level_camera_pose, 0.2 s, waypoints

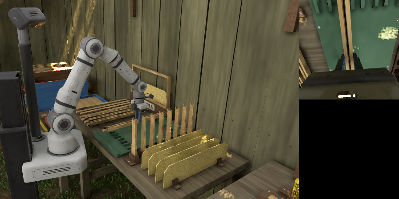R -47 664 1432, -1 100 1, 59 1 -81, 24. Base. Camera 748, 1 34 94, 100 -3 0
R488666608499600501559501419024 B500500500

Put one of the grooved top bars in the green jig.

R497666596500600500559500419000
